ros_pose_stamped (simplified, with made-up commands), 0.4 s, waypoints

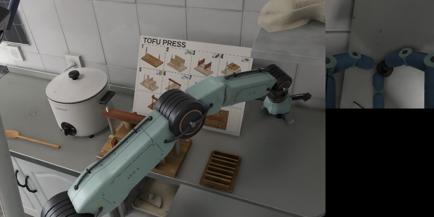R 741 -192 5, 48 1 -88, -88 -1 -48, 21, tips 0 -17 130, 18 7 131, -18 8 131. Base. Camera -167 -479 774, 56 54 -63, 64 -76 -9
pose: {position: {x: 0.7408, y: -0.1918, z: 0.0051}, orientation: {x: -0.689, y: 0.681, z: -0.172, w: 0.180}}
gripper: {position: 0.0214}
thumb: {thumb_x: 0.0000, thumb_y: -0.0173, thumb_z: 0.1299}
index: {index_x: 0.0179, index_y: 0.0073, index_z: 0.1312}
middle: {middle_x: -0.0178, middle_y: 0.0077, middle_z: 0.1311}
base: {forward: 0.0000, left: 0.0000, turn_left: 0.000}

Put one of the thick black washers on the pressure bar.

pose: {position: {x: 0.7229, y: -0.1957, z: 0.0399}, orientation: {x: -0.688, y: 0.683, z: -0.174, w: 0.173}}
gripper: {position: 0.0073}
thumb: {thumb_x: 0.0000, thumb_y: -0.0172, thumb_z: 0.1298}
index: {index_x: 0.0118, index_y: 0.0063, index_z: 0.1284}
middle: {middle_x: -0.0119, middle_y: 0.0066, middle_z: 0.1285}
base: {forward: -0.0001, left: 0.0002, turn_left: 0.000}
